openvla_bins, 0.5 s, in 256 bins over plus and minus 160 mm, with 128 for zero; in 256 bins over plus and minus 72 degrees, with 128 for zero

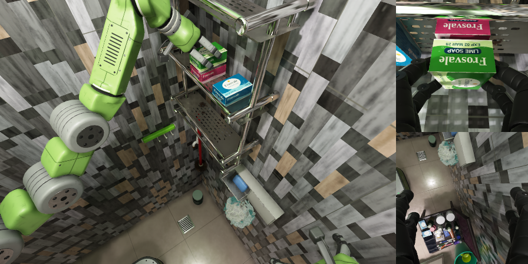R 244 276 420, 15 27 95, 92 -39 -3, 126, tips 18 -74 147, 18 74 147, -18 74 147, -18 -74 147. L 26 -233 584, 59 16 79, -53 -67 52, 58, tips 18 37 147, 18 -37 146, -18 -37 146, -18 37 146. Camera 1892, -3 -60 -80

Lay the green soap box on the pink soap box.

128 128 128 128 128 128 255 128 128 128 128 128 128 128 128 128 128 128 128 129 132 134 128 128 128 87 128 128 128 128 128 128 128 128 128 128 128 128
